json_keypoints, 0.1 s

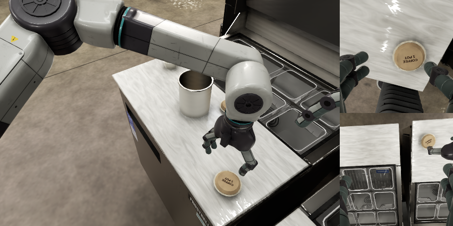R 580 -20 365, 0 0 -100, 0 100 0, 126, tips 0 -75 146, 12 74 147, -12 74 147. L 574 167 99, -1 3 -100, 24 -97 -3, 79, tips 0 49 145, 12 -47 146, -12 -48 147. Camera 320 -30 599, 31 61 -73, 86 -51 -5
{"right": {"points": [579.9, -19.7, 485.5, 579.6, -93.0, 365.6, 579.7, 53.1, 365.3], "thumb": [0.0, -74.9, 145.6], "index": [11.5, 73.6, 146.7], "middle": [-11.5, 73.6, 146.7]}, "left": {"points": [575.1, 164.4, 219.3, 585.8, 119.2, 98.0, 562.2, 215.6, 100.6], "thumb": [0.0, 48.8, 145.4], "index": [11.5, -47.4, 146.5], "middle": [-11.5, -47.6, 146.5]}}

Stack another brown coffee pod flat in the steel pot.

{"right": {"points": [580.5, -19.0, 485.5, 580.3, -92.2, 365.6, 580.4, 53.9, 365.4]}, "left": {"points": [567.3, 141.3, 199.6, 578.2, 95.4, 78.5, 554.5, 192.3, 80.8], "thumb": [0.0, 49.1, 145.4], "index": [11.5, -47.8, 146.5], "middle": [-11.5, -47.5, 146.5]}}
